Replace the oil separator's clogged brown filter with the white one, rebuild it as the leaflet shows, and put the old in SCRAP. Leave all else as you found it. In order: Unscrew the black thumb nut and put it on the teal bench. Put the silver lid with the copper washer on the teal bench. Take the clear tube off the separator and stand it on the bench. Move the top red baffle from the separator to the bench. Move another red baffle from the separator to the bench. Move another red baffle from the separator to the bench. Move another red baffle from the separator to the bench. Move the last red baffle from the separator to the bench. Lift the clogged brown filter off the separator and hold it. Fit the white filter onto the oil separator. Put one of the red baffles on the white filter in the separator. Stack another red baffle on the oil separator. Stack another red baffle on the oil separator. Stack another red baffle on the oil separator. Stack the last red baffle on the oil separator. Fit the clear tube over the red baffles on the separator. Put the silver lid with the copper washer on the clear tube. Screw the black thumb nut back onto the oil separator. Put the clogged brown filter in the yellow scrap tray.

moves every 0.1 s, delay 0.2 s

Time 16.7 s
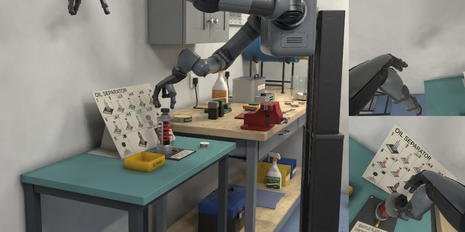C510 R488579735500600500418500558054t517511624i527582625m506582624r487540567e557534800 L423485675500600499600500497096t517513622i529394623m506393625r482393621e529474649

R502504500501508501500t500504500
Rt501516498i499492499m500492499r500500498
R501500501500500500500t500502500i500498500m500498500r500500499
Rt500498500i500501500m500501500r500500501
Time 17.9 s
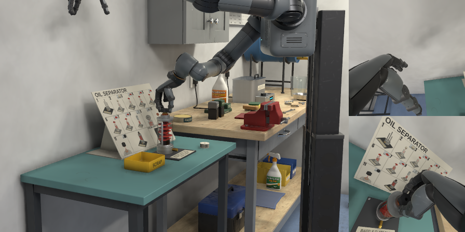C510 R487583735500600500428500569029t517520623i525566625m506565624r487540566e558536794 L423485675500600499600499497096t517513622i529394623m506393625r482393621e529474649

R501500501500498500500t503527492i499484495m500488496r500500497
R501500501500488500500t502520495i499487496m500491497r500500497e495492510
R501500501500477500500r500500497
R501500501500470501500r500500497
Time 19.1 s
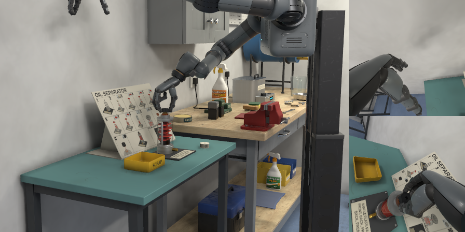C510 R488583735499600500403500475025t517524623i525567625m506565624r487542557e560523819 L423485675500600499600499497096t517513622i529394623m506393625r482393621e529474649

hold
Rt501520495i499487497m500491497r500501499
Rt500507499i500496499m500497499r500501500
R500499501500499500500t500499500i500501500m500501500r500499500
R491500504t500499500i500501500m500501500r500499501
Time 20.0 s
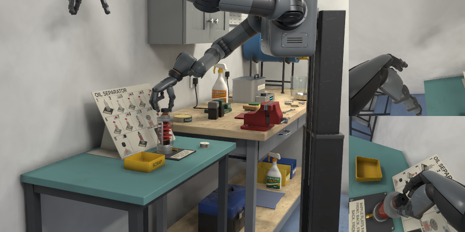C510 R484582737500600500404500472037t517514624i525569625m506567624r487542557e558521820 L424485675500600499600500497096t517513622i529394623m506393625r482393621e529474649

R489500487t503502500r500498506
R496500483t504503500r500499506
R503499480m500502500r500500505
R511500481t507502500
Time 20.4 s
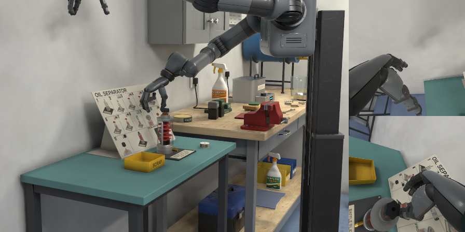C510 R476583736500600500404500472046t513514623i526576625m506575624r487540561e555520816 L422485676501600499600499497096t517513622i529394623m506393625r482393621e529474649

R517502485t507497501
R521503492t506492501
R522503500t503489501
R518503510t500488501 L506500503
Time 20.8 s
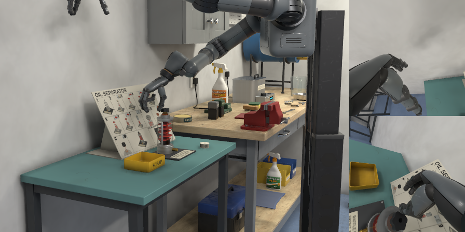C510 R477582729500600500404500471036t518525622i526578625m506577624r487540566e553521812 L422485675501600499600499498096t517513622i529394623m506393625r482393621e529474649

R513503517t497488501 L505501505
R506502520t495490501e502493509
R498502520t494493501 L504502503
R491502515t493498500
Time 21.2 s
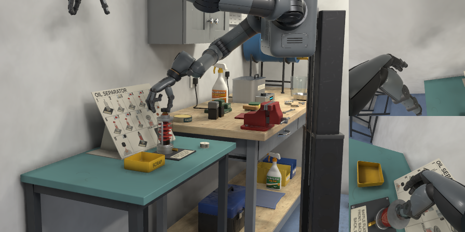C510 R484582730500600500404500471045t525516623i526578625m506577624r487540566e557522816 L423485674500600499600500498096t517513622i529394623m506393625r482393621e529474649

R487502509t493503500
R486501501t495506499 L504502498
R488500493t497507500 L505502497
R491499488t500507500
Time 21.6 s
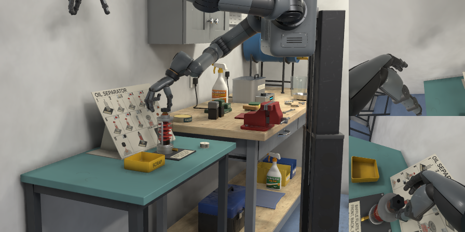C510 R481582738500600500404500472053t517508624i526578625m506577624r487540566e557520819 L423485676500600499600500497096t517513622i529394623m506393625r482393621e529474650

R496500485t502508500
R502500483t505508500
R509500481t508506500 L505502498
R515501484t509501501
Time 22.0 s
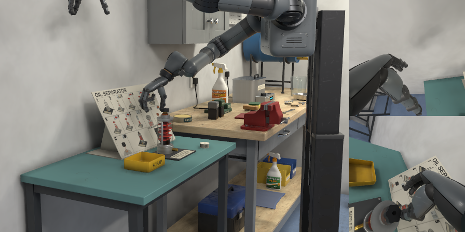C510 R475582735500600500404500472048t509513623i526578625m506577624r487540566e554520815 L423485676500600499600500497096t517513622i529394623m506393625r482393621e529474649

R521502490t509496501
R523503499t507491501
R520503508t503488501
R514503516t499487501e503496508 L506500505
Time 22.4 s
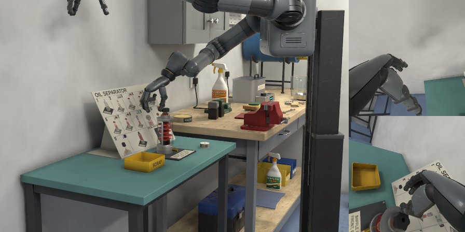C510 R479581728500600500404500471034t518527622i526578625m506577624r487540566e554522812 L422486674501600499600499498096t517513622i529394623m506393625r482393621e529474649

R507503521t496488501 L504501506
R499503521t495490501
R492502518
R487501511t493502500
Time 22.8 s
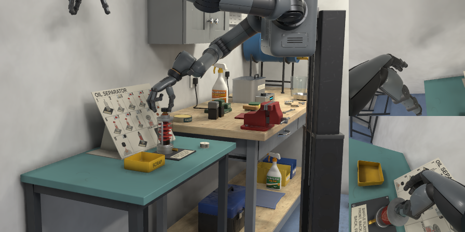C510 R484582732500600500404500471047t525514624i526578625m506577624r487540566e557521817 L423485674500600499600500498096t517513622i529394623m506393625r482393621e529474649

R485501504t493506500
R487501494t495508500 L504502497
R490500489t498509500 L505502497
R495500485t502510500
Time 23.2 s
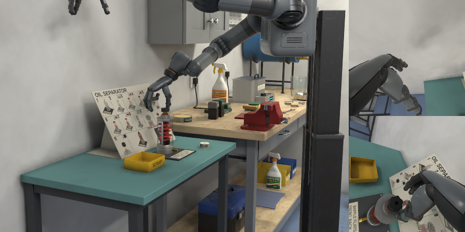C510 R479582738500600500404500472054t516507624i526578625m506577624r487540566e557519819 L423485676500600499600500497096t517513622i529394623m506393625r482393621e529474650

R501500482t505510500 L505502498
R508500482t508507500
R515501483t509502500
R520502490t508496500
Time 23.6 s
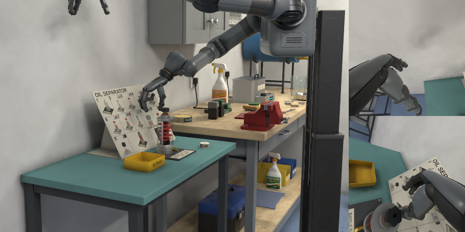C510 R475582733500600500404500472043t510518623i526578625m506577624r487540566e554520814 L423485675500600499600500497096t517513622i529394623m506393625r482393621e529474649

R522503499t506492501 L507500500
R520503508t503489501e503499506
R515503515t499487502 L506500505
R507503520t496487501 L505501506
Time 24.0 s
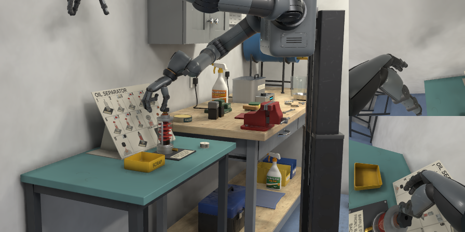C510 R480581728500600500404500471035t521526622i526578625m506577624r487540566e554522813 L423485673501600499600499498096t517513622i529394623m506393625r482393621e529474649

R501503521t494489501
R493503520 L503502503
R489502514t493501500
R492501507t493505500 L503503500
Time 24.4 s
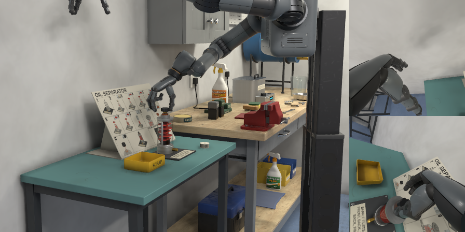C510 R484581734500600500404500472051t523509624i526578625m506577624r487540566e557521818 L423485675500600499600500498096t517513622i529394623m506393625r482393621e529474649

R498501500t495507500 L504503498
Rt498507500 L506502496
Rt501505500
Rt503505500
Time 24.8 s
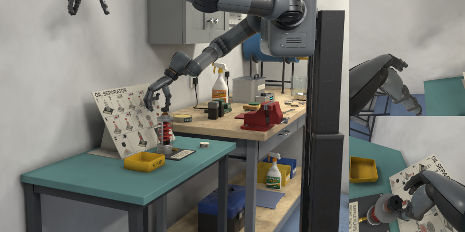C510 R480582738500600500404500472050t515511624i526578625m506577624r487540566e557520819 L422485676501600499600499497096t517513622i529394623m506393625r482393621e529474650

R500500499t504505500
R494500498t504505500
R489500494t504505499
R489500489t505506499
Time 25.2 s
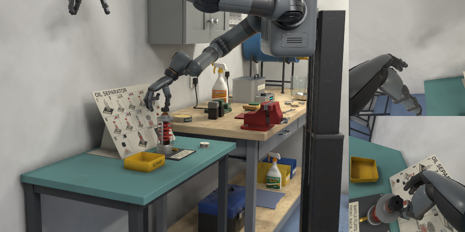C510 R481582738500600500404500472047t514513624i526578625m506577624r487540566e557520819 L423485675500600499600500497096t517513622i529394623m506393625r482393621e529474649

R493500484t505507499
R501500482t505505500
R508500481t506502500
R514501486t506498501
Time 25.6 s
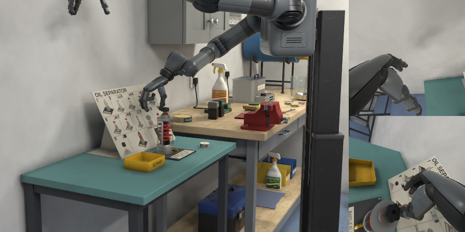C510 R475582735500600500404500472043t514518623i526578625m506577624r487540566e554520815 L423485675500600499600499497096t517513622i529394623m506393625r482393621e529474649

R519502492t504494501e498501495
R520502500t502492502
R518502508t499490502 L505501503
R513503515t497489501 L505501504
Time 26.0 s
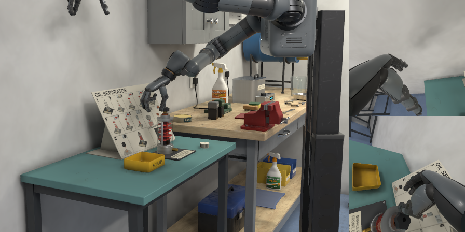C510 R479581728500600500404500471036t521525622i526578625m506577624r487540566e553521813 L423485674501600499600499498096t517513622i529394623m506393625r482393621e529474649

R508503519t495490501 L505501504
R501503521t493491500
R493502519
R487501513t492501499 L503502502
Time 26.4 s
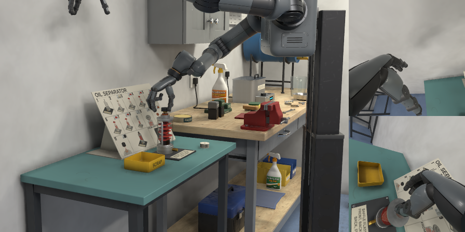C510 R485581731500600499404500471046t524515624i526578625m506577624r487540566e557521817 L423485674500600499600500498096t517513622i529394623m506393625r482393621e529474649

R484501506t493505499
R486501496t495507499 L504503497
R489500490t498507500
R494500486t502507500
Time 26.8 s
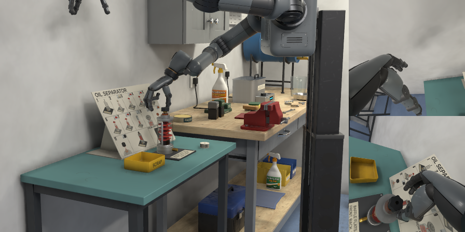C510 R480581738500600500404500472052t515509623i526578625m506577624r487540566e557519819 L423485676500600499600500497096t517513622i529394623m506393625r482393621e529474650

R500500483t504507501
R507500483t507505501 L505501499
R514501484t508501501 L505501499
R519502490t509496501e497502495 L506501500
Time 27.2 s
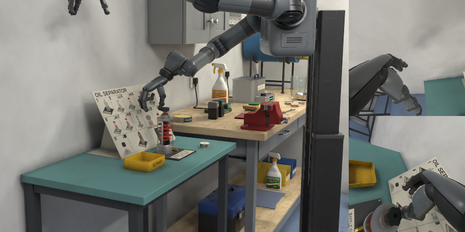C510 R475581733500600500404500472043t509518623i526578625m506577624r487540566e554520814 L423485675500600499600500497096t517513622i529394623m506393625r482393621e529474649

R522503497t507492501
R520503507t504488501
R516503515t500487501
R509502520t498489501 L505501505
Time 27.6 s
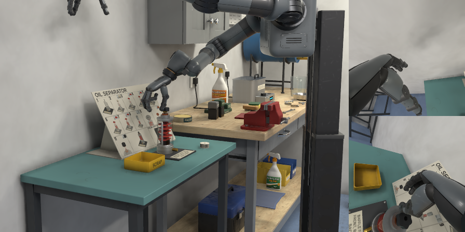C510 R480581728500600500404500471035t520526623i526578625m506577624r487540566e553521813 L423486674501600499600499498096t517513622i529394623m506393625r482393621e529474649

R501502520t495493500 L503502505
R493502517t495498500
R491502513t495503500
R502502511t497505500 L504503497
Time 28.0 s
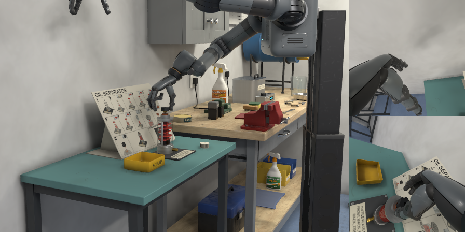C510 R484581734500600500404500472052t521509624i526578625m506577624r487540566e557520818 L423485675500600499600500498096t517513622i529394623m506393625r482393621e529474650

R515501510t498505500 L506502496
R519499498t500505500 L507500498
R515499485
R508500486
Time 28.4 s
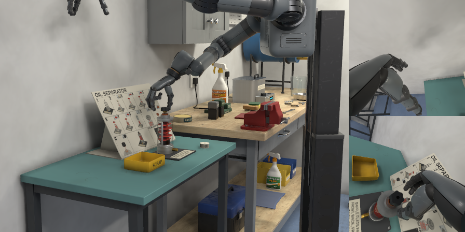C510 R484581740500600500404500472048t516513624i526578625m506577624r487541566e560519823 L422486675501600499600499497096t517513622i529394623m506393625r482393621e529474649

L503503500
hold
hold
R503502501t501503500i500496500m500498501
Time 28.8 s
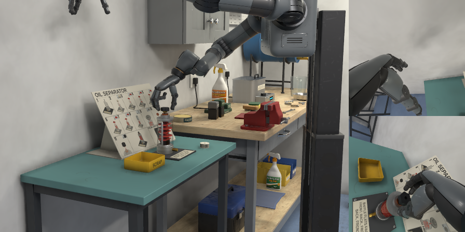C510 R488581735500600500404500472045t516516624i526578625m506577624r487540566e559521820 L423485675500600499600500497096t517513622i529394623m506393625r482393621e529474649

R503503501t501508500i499491500m500492501
R502503500t500512500i499487500m500488500
Rt500512500i499488500m500487500e492496494
R501501500501500499500t500504500i500498500m500494500
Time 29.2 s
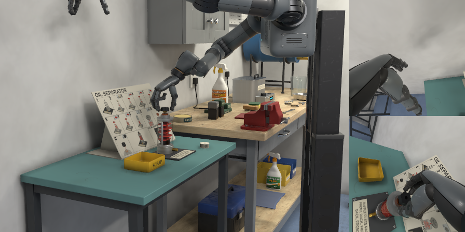C510 R488581735500600500404500472039t517519624i526574625m506575625r487540566e560521820 L423485675500600499600500498096t517513622i529394623m506393625r482393621e529474649

Rt501504499i500496499m500499499
R502502500500500500500t502510497i500494498m500498498r500500498
R502500500t502516496i499491498m500495497r500500497
R502494500t502517496
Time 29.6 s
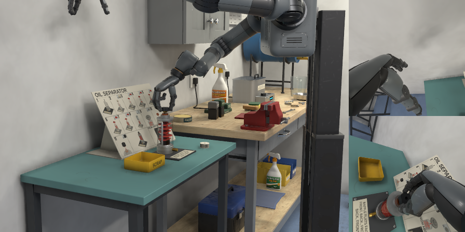C510 R488581735501600501404501472029t516522625i525568625m506566626r487540566e559520820 L423485675500600499600500497096t517513622i529394623m506393625r482393621e529474649

R502488500t501517496i499490498m500493498r500500497
R502483500i499490497r500500497
R502481499
R507486497t502516496i499490497r500500497
